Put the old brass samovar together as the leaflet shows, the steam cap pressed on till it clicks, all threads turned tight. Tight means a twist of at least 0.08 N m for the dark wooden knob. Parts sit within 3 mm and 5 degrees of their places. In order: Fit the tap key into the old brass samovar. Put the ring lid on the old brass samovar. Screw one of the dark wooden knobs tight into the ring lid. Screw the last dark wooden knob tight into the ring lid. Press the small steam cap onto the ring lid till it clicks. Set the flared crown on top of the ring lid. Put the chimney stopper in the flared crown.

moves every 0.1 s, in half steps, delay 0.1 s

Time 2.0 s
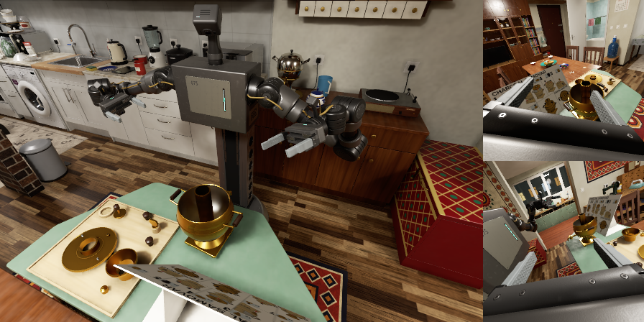C537 R393598458583513446445513418110e329615556 L524587372415515450458537583110e609625434

hold
B501500504
B504500516
B508500532
L503502497 B512500547
R502500495 B514501559
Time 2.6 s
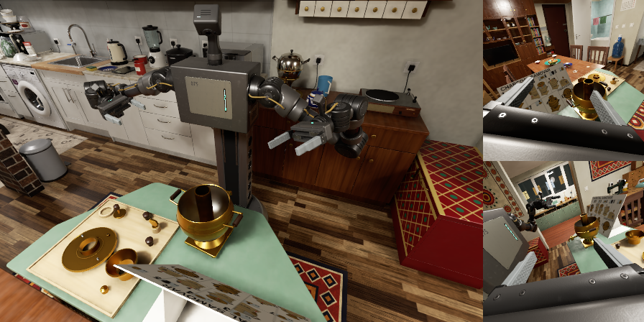C537 R396598451586513451450513415110e327615548 L532587373418515444453537580110e612625438

L504502498 B516501567
B518501572
R502500499 B518501570
L500500500 B517501568
B515501562
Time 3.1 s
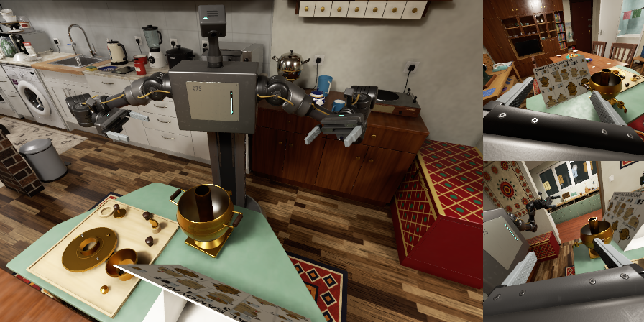C537 R413599422596513475473514405110e321615501 L564587382435515426434537566110e624625464

B513501551
L499498503 B510500537
R497500503 L496498502 B506500521
L496498500
L496498500
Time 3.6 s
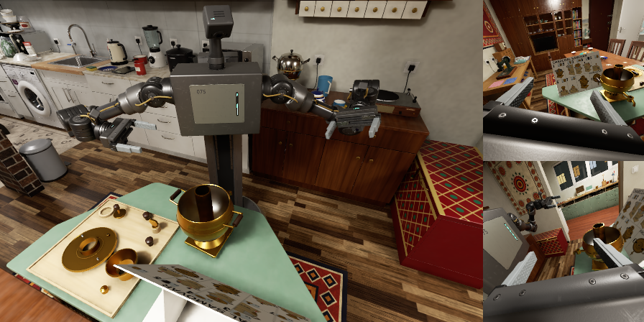C537 R425599408599513489487514402110e323615468 L580587390446515417425537555110e629625483

hold
hold
hold
R500500500
hold
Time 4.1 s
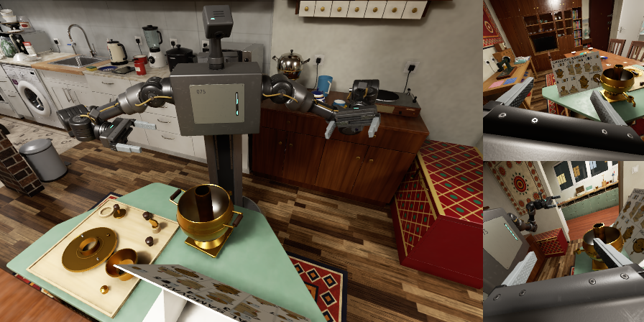C537 R425599409598513488487513402110e323615469 L580587390446515417425537555110e629625483

hold
hold
hold
R499512492500502504500
R495530485500504511500
R488556468503506521500
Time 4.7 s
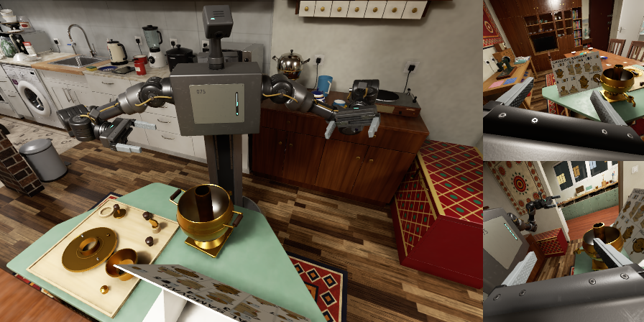C537 R425599409598514488486513402110e323615469 L580587390446515417425537555110e629625483

R484578454504508529481
R478592444504510535500
R474602440504510540460
R474604440505512541460
R476604441504512540460
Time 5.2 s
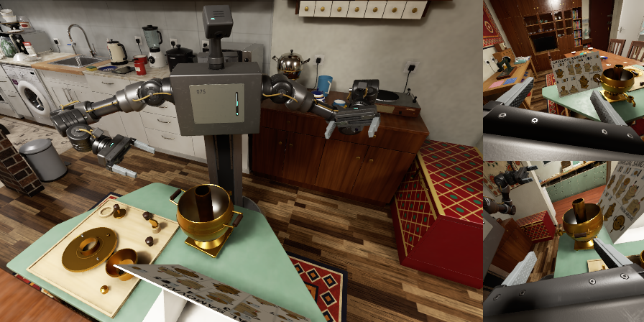C537 R420619397591538482476511403110e322607461 L580587390446515417425537555110e629625483

R479606442505512541500
R481604443505510541460
R485600445504510540460
R488590453504510535463e531520441
R492568466503508527500e522506455
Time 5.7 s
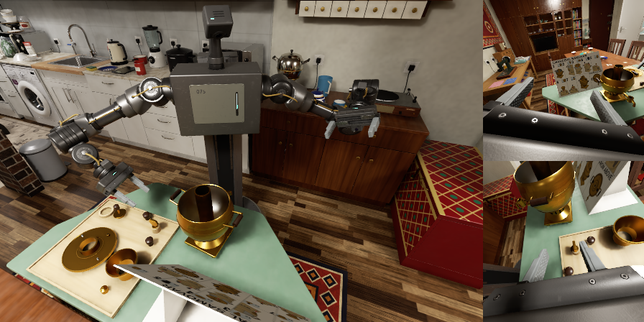C537 R415646382570567477465504406053e330616444 L580587390446515417425537555110e629625483

R497540477501506517500e512498473
R498518490e506500489
R499506498e502498495
hold
hold
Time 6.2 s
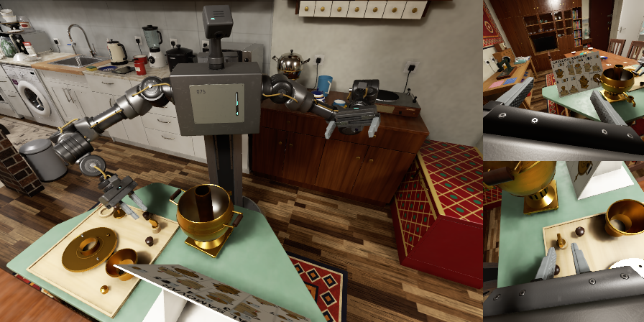C537 R414656377559576475461500408030e333617437 L580587390446515417425537555110e629625483

hold
R511514500
R523528499501500502495
R537544495501498502500
R542550491500498500490
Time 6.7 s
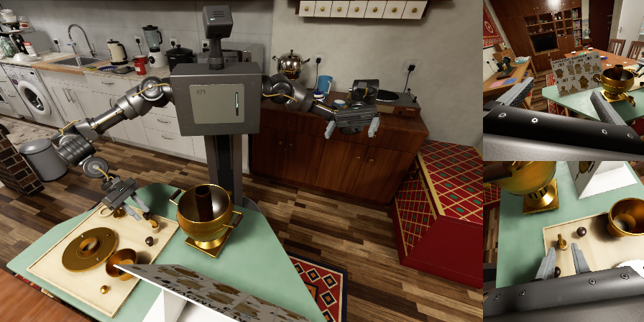C537 R417659377559577475461500408030e335619436 L580587390446515417425537555110e629625483

R535544491
R524530494
hold
hold
R500500500
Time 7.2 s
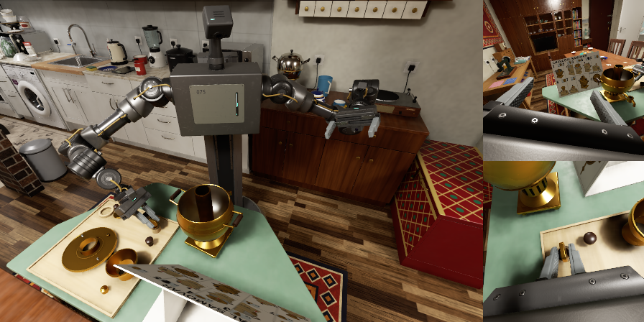C537 R424668375559577476462500408020e340626433 L580587390446515417425537555110e629625483

R500500500500500500480
hold
hold
hold
hold
hold
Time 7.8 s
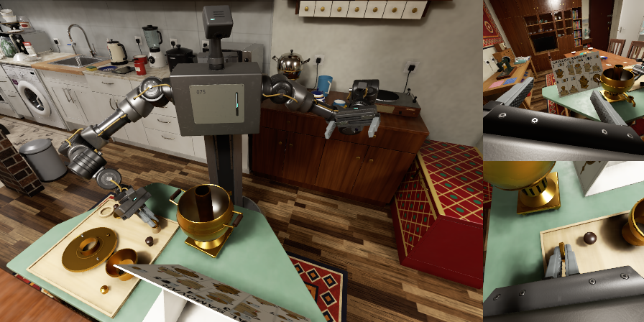C537 R424668375559577476462500408007e340626433 L580587390446515417425537555110e629625483

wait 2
R500496500 L500496500
R500488500e500490500 L500488500e500490500
R500478500e500476500 L500478500e498478501
R500466500e501464502 L500466500e498466501
R500456500e500456500 L499456503e500456500
R500446500e499452498 L501446502e504446498
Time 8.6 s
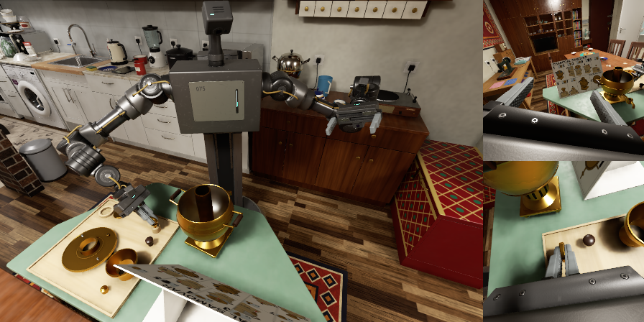C537 R424664375559577476462500408007e340622433 L580582390446515417425537555110e629620483

R500446500e498452496 L500448500e504448498
R498452501e499456498 L500454500e502454499
R499458503e500458500 L500458500e500458500
R501456502e500458500 L500456500e500456500
R500458500e500458500 L498458501e500458500
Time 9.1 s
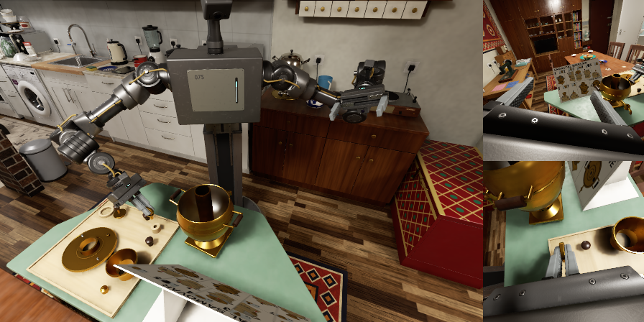C537 R424651375559577476462500408007e340610433 L580570390446515417425537555110e630608483

R500462500e500460500 L498460501e498462501
R500460500e500458500 L500460500e498460501
R500456500e500456500 L500456500e500458500
R500456500e500456500 L500456500e500458500
R501456502e500458500 L500456500e500458500
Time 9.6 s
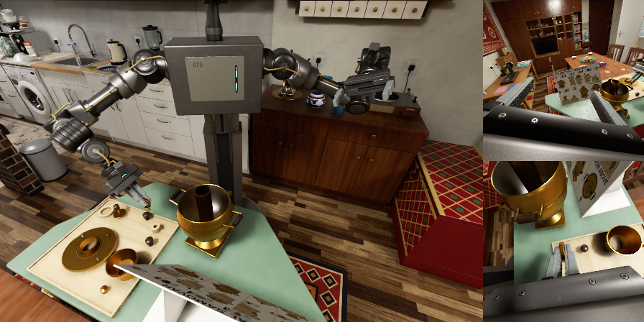C537 R424640375559577476462500408007e340599433 L580559390446515417425537555110e630597483

R500458500e500458500 L500458500e498458501
R500456500e500456500 L501456502e500458500
R500458500e500456500 L501458502e500458500
R500458500e500458500 L500460500e500460500
R500460500e501460502 L500462500e498460501
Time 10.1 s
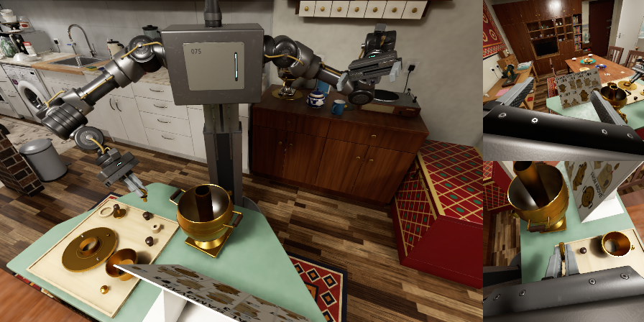C537 R424629375559577476462500408007e340587433 L580548390446515417425537555110e630586483

R500466500e502462504 L500466500e496466502
R498476501e502470504 L500474500e495474502
R498488501
R500496500
hold
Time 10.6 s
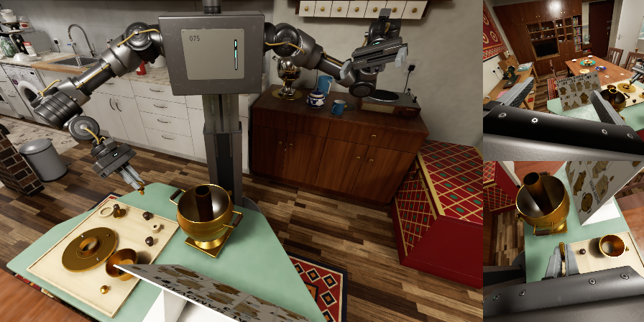C537 R424622375559577476462500408007e340579433 L580540390446515417425537555110e629578483

hold
hold
hold
R507480510
R518468525500502500500
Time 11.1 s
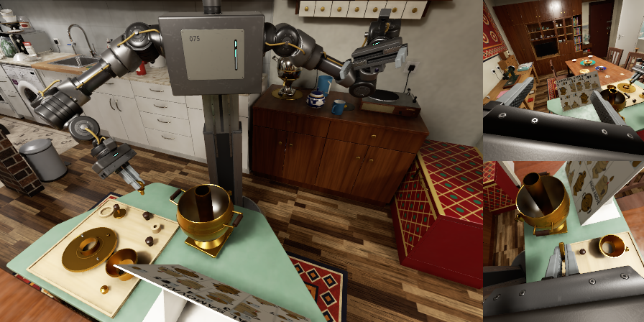C537 R424622375559577476462500408007e340580433 L580541390446515417425537555110e629578483

R541476550
R567498569500504500500
R585518574500504500500e531528480
R593530568500504500500e543534468
R596538554500504500500e562546462
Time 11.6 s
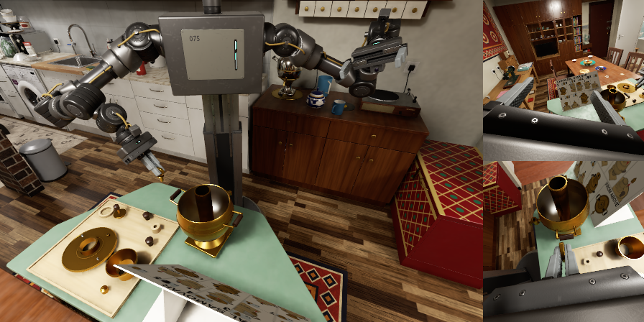C537 R438620389558577473459500409007e343582431 L580540390446515417425537555110e629578483

R601544546e575550456
R602546534500504500500e582548453
R603546527500504500500
R606546517500504500500
R604546509500504500500
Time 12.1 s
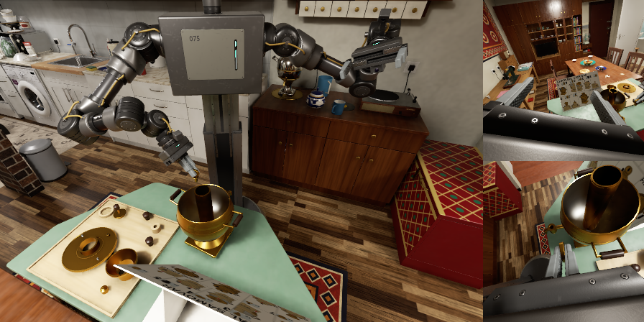C537 R465632399557577472456500410007e363594420 L580541390446515417425537555110e629578483

R581542502500504500500
R556532498
R527518497
L496498502
hold
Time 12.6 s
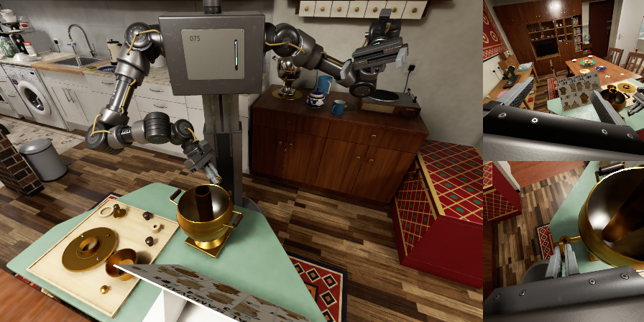C537 R481640400556577470454500411007e381606420 L580541390446515417425537555110e629578483

hold
hold
R509500496
R518502492
R529504485
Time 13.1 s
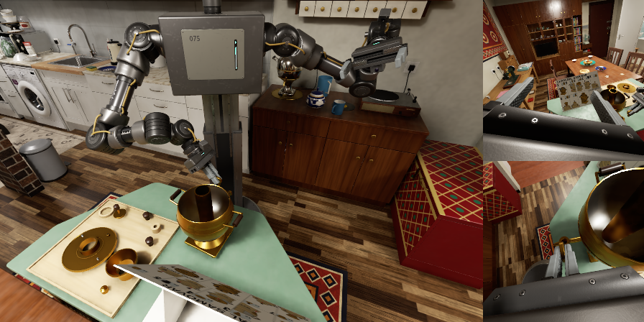C537 R482640399557577470454500411007e382606420 L580540390446515417425537555110e629578483

R535508480499500498500
R531514482
R521520489
R511522495
R502526499
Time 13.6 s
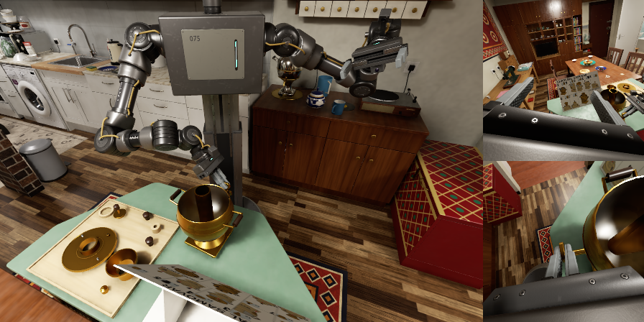C537 R489644395557576470454500411007e388609420 L580541390446515417425537555110e629578483

R500522500
R500516500
R500508500
hold
hold
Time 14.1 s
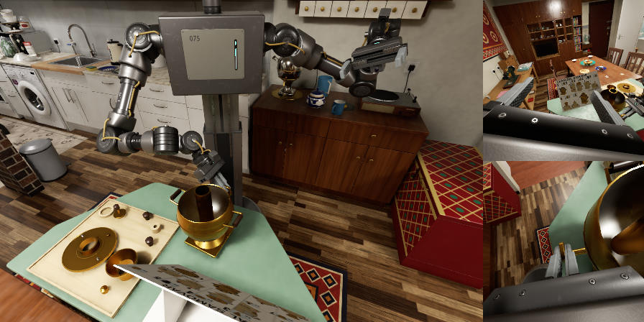C537 R489647395557576470454500411007e387611424 L580540390446515417425537555110e629578483

hold
R498504501501498502513
hold
hold
R498504501500500500500
R500500500
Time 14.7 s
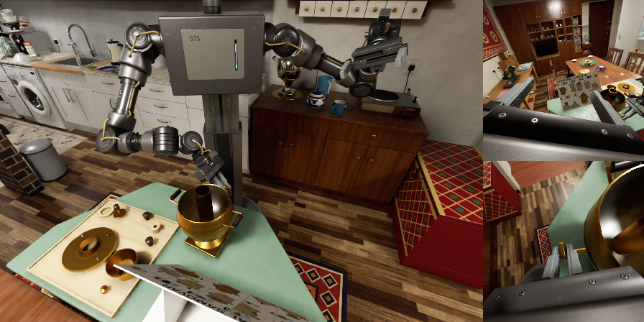C537 R489648395557577471455500411020e387611423 L580541390446515417425537555110e629578483

hold
R498494501
R492484506
R478472510500504500500
R463460514500510500500
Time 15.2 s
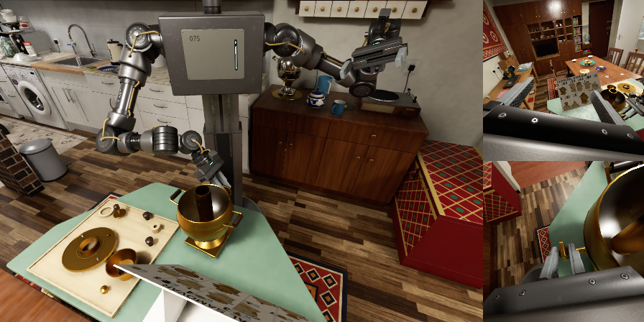C537 R488647396557576471455500411020e386611423 L580540390446515417425537555110e629578483

R445466515501520502500
R428490516502530504500
R416510513503538503510
R413520510503542503500
R413524505503542501521
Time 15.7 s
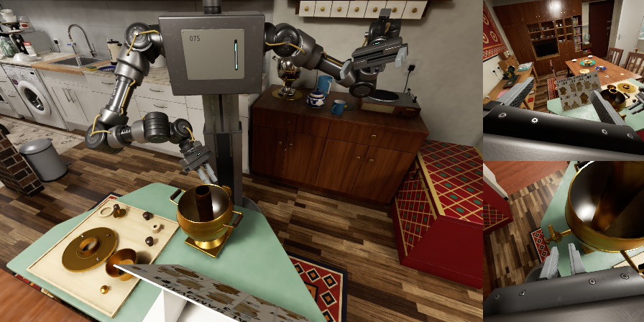C537 R473642399549578461437500422020e378607423 L580540390446515417425537555110e629578483

R413526501501540502500
R413524496502540504516
R414522492503540503500
R414524487503542501510e453498558
R411526486503542501500e451504574
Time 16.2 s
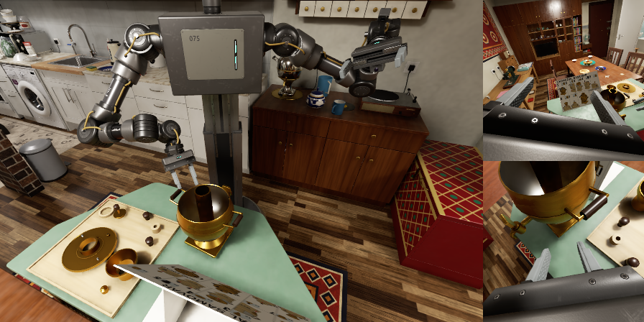C537 R451647399531579447414500450052e365607434 L580540390446515417425537555110e629578483

R410524485503540503510e453500568
R413520481503540501500e459488551
R413520477503542501511e468490538
R417518471503542501500e493514538
R420516467503540501500e522536549
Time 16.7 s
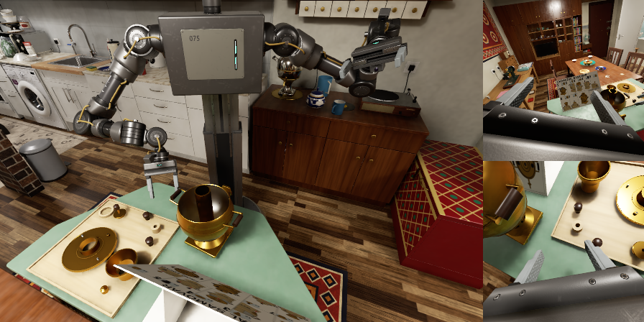C537 R428654394510581442401501484083e353606449 L580540390446515417425537555110e629578483

R422516466503540501500e540552557
R419516465503542501500e550554550
R420516461503542501500e555548535
R422514457502542499500e553538516
R425514454504542498500e548530499
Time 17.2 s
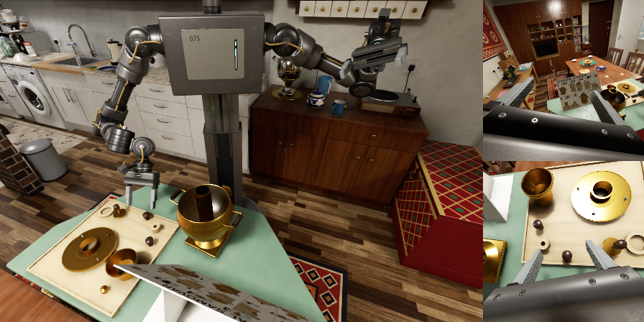C537 R408658385489583445402500520083e362617461 L580540390446515417425537555110e629578483

R429512452504542498500
R432510449503540501500
R435506446502540499500
R438506442502540499500
R443506440504542498500
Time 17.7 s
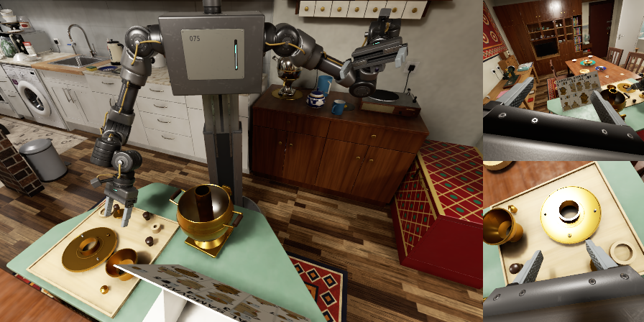C537 R389661372471584455416500554083e370620456 L580540390446515417425537555110e629578483

R445504439502540499500
R455506448501534497500
R469506463499524498500
R485506480500514500500
R494502492
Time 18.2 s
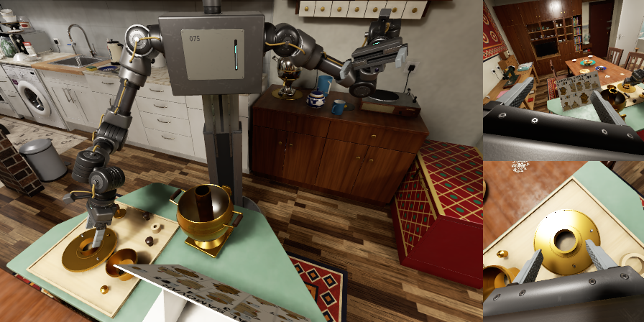C537 R377663358460586467437500578083e372616442 L580541390446515417425537555110e629578483

hold
hold
hold
R496510500
R489520500500500500494
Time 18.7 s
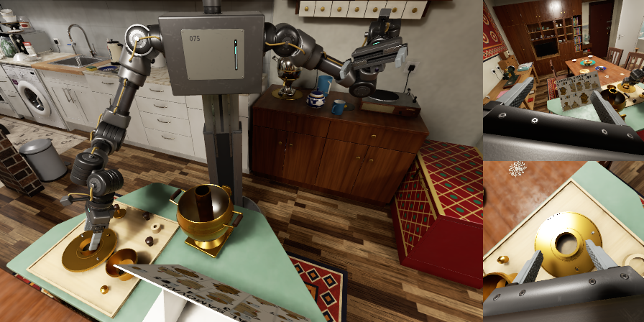C537 R376664357459586468439500579083e372615441 L580540390446515417425537555110e629578483

R483532496
R482538493499498498491
R483532492
R491520495
R497508497500500500500
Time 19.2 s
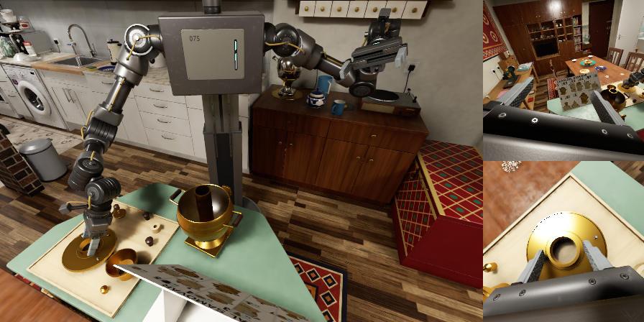C537 R372671356460586468438500579074e365610439 L580540390446515417425537555110e629578483

hold
hold
R500500500500500500460
R500500500500500500460
R500500500500500500460
R500500500500500500460
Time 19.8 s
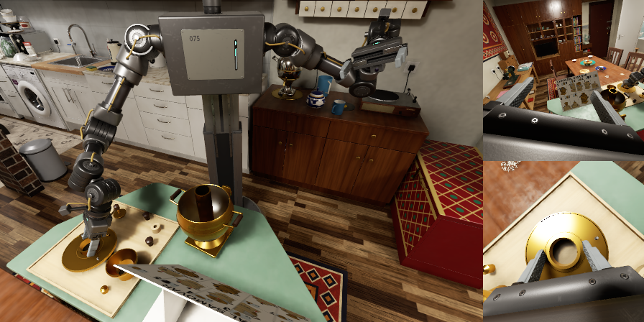C537 R372672356459586468438500579064e364610439 L580540390446515417425537555110e629578483

R500500500500500500490
R500500500500500500490
R500500500500500500490
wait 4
R500490500
R501478497500498500500
R501464488500486500500
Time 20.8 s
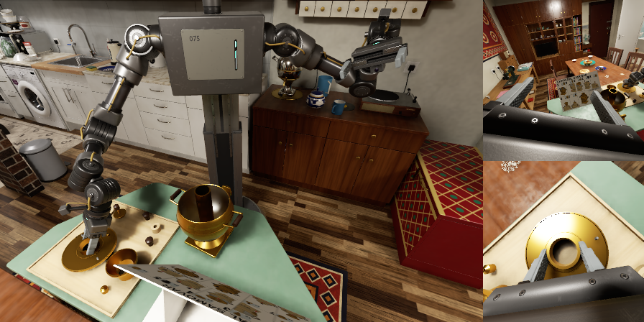C537 R372671355460586468438500579058e365610439 L580540390446515417425537555110e629578483

R501456478500474500500
R502450469500464500500
R506450465500460500500
R509450461500460500500
R512452462500460500500
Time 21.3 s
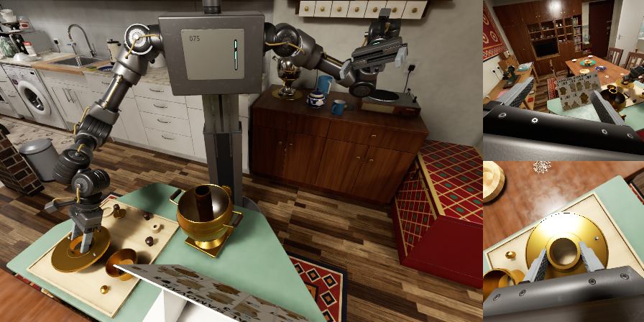C537 R373660349470586458419500559058e362607437 L580540390446515417425537555110e629578483

R517452464500460500500
R521450467500460500500
R526450469500460500500
R529452472500460500500
R533452475498458501500e496480480
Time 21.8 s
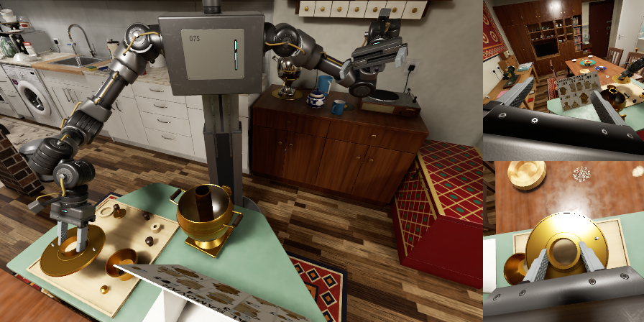C537 R378648340486586451404500527058e358599430 L580540390446515417425537555110e629578483

R534452478499458498500
R538454483499460498500
R542454486500460500500e492468473
R545456489500460500500e485456471
R546456491500460500500e481448471
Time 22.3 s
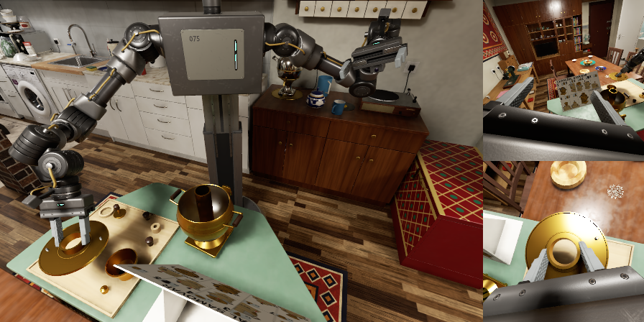C537 R388636335505586449401500490058e357593424 L580540390446515417425537555110e629578483

R548458494500460500500e480444474
R550462500500458500500e484446474
R553462501499458498500e487448475
R554464505499460498500e491450475
R555464506500460500500e493446475
